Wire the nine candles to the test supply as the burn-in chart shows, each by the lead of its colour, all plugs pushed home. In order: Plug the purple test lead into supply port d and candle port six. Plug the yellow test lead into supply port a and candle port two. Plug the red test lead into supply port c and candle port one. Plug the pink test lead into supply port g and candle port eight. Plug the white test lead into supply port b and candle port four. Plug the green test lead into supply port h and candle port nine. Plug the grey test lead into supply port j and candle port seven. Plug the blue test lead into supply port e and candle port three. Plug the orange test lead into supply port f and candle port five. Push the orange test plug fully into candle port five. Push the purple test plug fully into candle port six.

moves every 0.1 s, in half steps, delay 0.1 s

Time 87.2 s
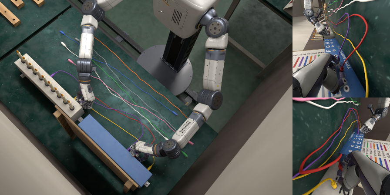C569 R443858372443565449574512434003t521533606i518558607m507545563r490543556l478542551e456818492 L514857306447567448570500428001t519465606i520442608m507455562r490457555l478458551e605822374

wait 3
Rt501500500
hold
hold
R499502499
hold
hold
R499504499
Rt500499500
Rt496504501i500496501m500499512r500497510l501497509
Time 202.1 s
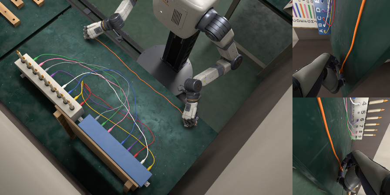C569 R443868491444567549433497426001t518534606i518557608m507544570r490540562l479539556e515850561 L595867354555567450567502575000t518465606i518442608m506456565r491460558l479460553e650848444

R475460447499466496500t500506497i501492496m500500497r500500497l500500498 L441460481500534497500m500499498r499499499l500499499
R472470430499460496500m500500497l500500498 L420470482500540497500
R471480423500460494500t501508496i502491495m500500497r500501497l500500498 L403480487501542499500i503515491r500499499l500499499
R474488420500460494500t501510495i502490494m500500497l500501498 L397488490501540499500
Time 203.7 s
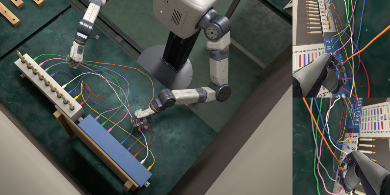C569 R423854430432571481531505405002t517534606i518557609m507545562r490543556l478542551e465835538 L518853342487566426597495478001t518464606i518442608m506455563r490457556l478458551e623839391

R468502426498458504500 L410500480501542499500
R468508437498460504500e473476445 L430508475500542500500
R470514451498460504500e480482453 L450512473500542500500
R477512467498462504500 L470512477500538500500
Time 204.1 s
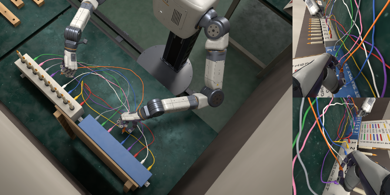C569 R417853414438569463556506417002t517534606i518557609m507545562r490543556l478542551e457828527 L499853339467567433587494451001t518464606i518442608m506455563r490457556l478458551e611832381

R485508481497468503500 L484508483503532500500
R493504493497478503500t503514492i503487491 L492504491503522500500
R497502497t502509495i502491494 L497502497
Rt502507497i502493496 L499502501500504500500
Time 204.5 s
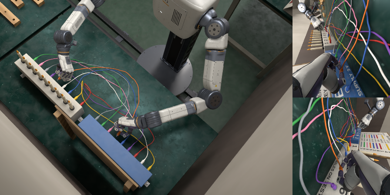C569 R414855409446567449573506432002t517534606i518557609m507545562r490543556l478542551e455826521 L494855335453567443574494433001t518464606i518442608m506455563r490457556l478458551e606827377

L500500500
hold
hold
hold
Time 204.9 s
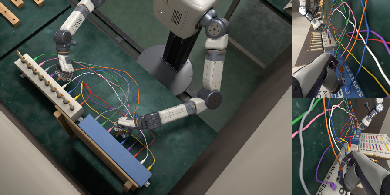C569 R414855409446567448573506432001t518534606i520557609m507545562r490543556l478542551e455826521 L494855335453567443573494432001t518464606i518442608m506455563r490457556l478458551e606827377

R494510497504494496500t501508496i500492495 L496508493503504497500t502484491i504516489
R489516491507490493500 L490514487506510495500
R489514488 L488514487506508495500i504517488
R493508490 L490508493503504497500
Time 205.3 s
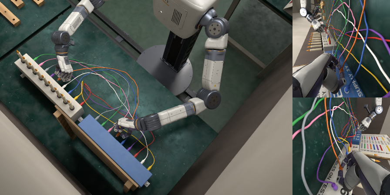C569 R413857408450569448575506435002t518534606i518557609m507545562r490543556l478542551e454825518 L493857334452569446571494430001t518464606i518442608m506455563r490457556l478458551e604826376

L497502497
R497498497500500500500 L497500497
R494500497 L496500496
R495502494 L496500496
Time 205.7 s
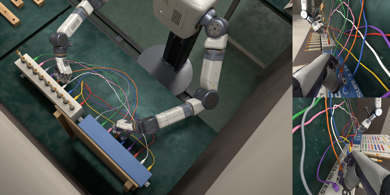C569 R412858407451570448576506436002t518534606i518557609m507545562r490543556l478542551e454825516 L492858333452570448570494429001t518465606i518442608m506455563r490457556l478458551e601826376

R495500494 L496500496
R496498496 L495500494
R494500497t501509496i502491495
Rt500511495i502489494
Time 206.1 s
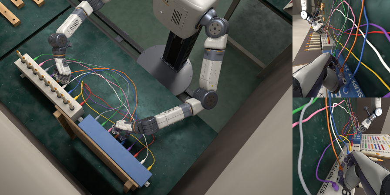C569 R412858406451570448576506436002t518534606i518557608m507545562r490543556l478542551e454825515 L491858332452571448570494428001t519465606i518442608m506455563r490457556l478458551e600825376

Rt501513493i503488492
Rt501514492i503486491
Rt501516491i503485490 Lt500483490
Rt501518490i504483489
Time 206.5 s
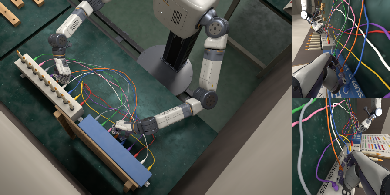C569 R412858406451570448576506436002t518534606i518557608m507545562r490543556l478542551e454825514 L491858332452571448570494429001t519465606i518442608m506455563r490457556l478458551e600825376

hold
Rt501517490 L497500494
R492502494500498500500 L495500491500504500500
R489502491499496501500 L492500488499506501500
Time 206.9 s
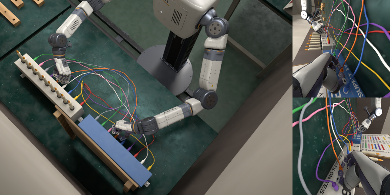C569 R412858406451570448576506436002t518534606i518557608m507545562r490543556l478542551e454825514 L491858332452571448570494429001t519465606i518442608m506455563r490457556l478458551e600825376

R486500488499496501500 L489500486499508501500
R485502487500496500500 L488502484
R483502485 L486502483500504500500
R482502484 L482502481
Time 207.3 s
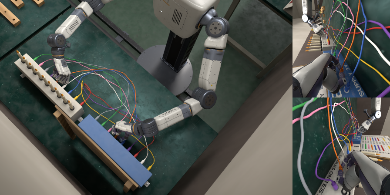C569 R411858405452570447578506438002t519534606i518557608m507545562r490543556l478542551e454824512 L490857331450570450566494425001t519465606i518442607m506455563r490457556l478458551e598825376

R479502481 L479502478
R481504482 L481502480
R483504485 L488504484
hold
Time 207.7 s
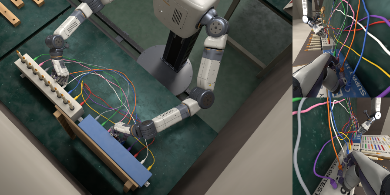C569 R409857403452570446579506439002t520534606i518557608m507545562r490543556l478542551e454823509 L488857330449570450566494425001t520465606i519442607m506455563r490457556l478458551e595824376

hold
R494502497t500513493i503487492 L496502493t498487493i502513493
R500500500t500505498i501495498 L500500500t499495498i501505498
R501496501t500499500i500501500 L501496501t500501500i499499500
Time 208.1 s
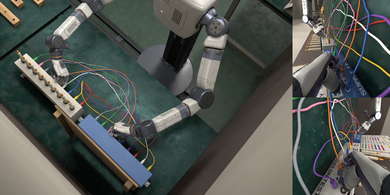C569 R409857403452569446579506439002t520534606i518557608m507545562r490543556l478542551e454824509 L488857330449570450566494425001t520465606i520442607m506455563r490457556l478458551e595824376

R503490503t500497500i500503500 L503490503t501502500
R505476506 L505474506
R511462512t500499500i500500499 L511462512i499499500m500500501
R522450523t498491500i498511499m500499505r500499502l500499501 L522452523t498512500i498487500m500501505r500501502l500501501
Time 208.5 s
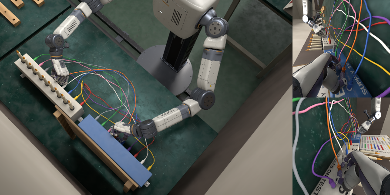C569 R410855403452570446578506438005t520532606i518559608m507545562r490543556l478542551e454823511 L489855330449570450566494425003t520466606i519442607m506455563r490457556l478458551e597823375

R536450538t496483504i497520501m500498507r500498506l501498505 L534450536t496518503i497480502m500501506r500502506l500502505
R552460555t496486502m500498508r500498504l500499504 L552460555m500500506r500502504
R566474570t498491501m500500506r500497504l500499503 L566472570t497509501i498491501m500500506r500502506
R573488577m500501504r500499505l501498503 L574488578m500500505r500501505l501501503
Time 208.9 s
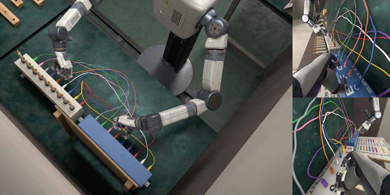C569 R416846411452570447578506438027t517517609i516576609m507543569r490541560l478540555e452822522 L495846337449570450566494425027t517482608i516424609m506456569r490459560l478460555e607822374

R574496578i500501500m500501503 L574496578l501501503
R570502574t499500500r500501503l501499502 L570500574m500500502
R566502570r500500502l500500501 L566502570r500500501l500500502
R556502560e512472577 L555500558r500500501
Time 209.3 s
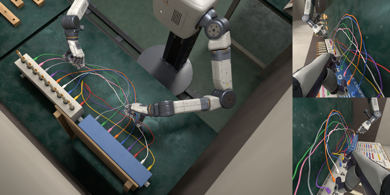C569 R431844426452570447578507438032t516514608i516579609m507544574r490540565l479538558e454821541 L510844353449570450566494425032t516486608i516421609m506456574r490460565l479461558e625823377

R545500548l500501501 L544500547
R532502533 L532500533
R521502522l500501501 L521502522
R510500510 L510502510
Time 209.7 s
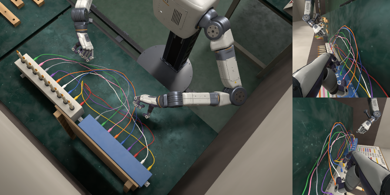C569 R440844436452570447578506438032t515515608i516579609m507544574r491540566l479539559e457816554 L519844363449570450566494425032t516486608i516421609m506456574r490460566l478461559e637820379

hold
hold
L500500500
hold
R496500496t502511498i502489499
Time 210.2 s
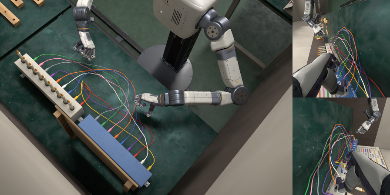C569 R441844438452570447578506438032t515515608i516579609m507544574r491540566l479539559e457815556 L520844365449570450566494425032t516486608i516421609m506456574r490460566l478461559e638820380

R488502487
R477502475499502501500i501491499
R466502464t501507499i501494499
R452500452499504501500i500494500
